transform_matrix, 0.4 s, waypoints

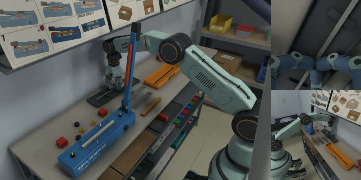R 630 -39 857, -1 0 -100, 100 -10 -1, 2, tips 0 -11 133, 6 4 132, -8 5 132. Base. Camera 4 665 1489, 47 -68 -57, -82 -58 1
matrix: 0.098 0.995 -0.010 0.630 0.995 -0.098 0.002 -0.039 0.001 -0.010 -1.000 0.857; gripper: 0.002; thumb: 0.000 -0.011 0.133; index: 0.006 0.004 0.132; middle: -0.008 0.005 0.132
base: 0.000 0.000 0.000

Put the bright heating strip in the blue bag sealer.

matrix: 0.068 0.998 -0.007 0.480 0.998 -0.068 0.002 -0.039 0.001 -0.007 -1.000 0.911; gripper: 0.000; thumb: 0.000 -0.007 0.130; index: 0.002 0.002 0.129; middle: -0.003 0.002 0.129
